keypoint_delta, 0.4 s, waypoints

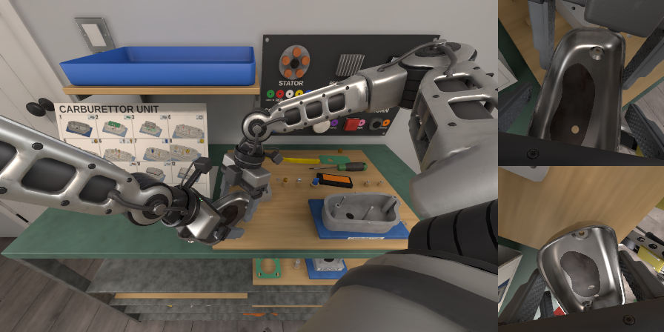R -34 365 282, -25 94 -24, 69 0 -73, 83. L -65 367 251, 40 82 41, 71 0 -70, 110. Base. Head -33 40. Camera 450, 0 64 77, 100 0 0

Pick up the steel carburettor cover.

R500500500507500493493500507 L500500500476499524524500476
